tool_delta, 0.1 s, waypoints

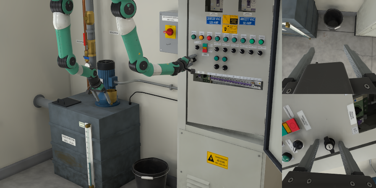R 301 562 2464, 54 -1 84, -35 90 24, 52. L -258 845 2574, 25 88 41, 85 0 -52, 80. Base. Camera 1769, -1 30 95, 100 2 0

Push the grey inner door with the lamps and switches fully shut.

R499502552504509508500 L500500500500500500500 B501500500
